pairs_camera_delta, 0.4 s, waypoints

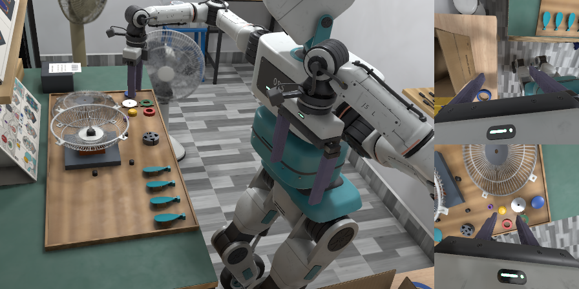R -287 -190 1542, -12 85 52, 17 -50 85, 54. L 159 65 903, -10 81 58, -45 -56 70, 128. Base. Camera 865, 10 -81 -58

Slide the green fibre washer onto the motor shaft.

R: position x=+31 y=+5 z=+73 rotation rx=+3.6 ry=+2.9 rz=+0.6 | L: position x=+0 y=+0 z=+0 | base forward=+0 left=+0 turn_left=+0.0
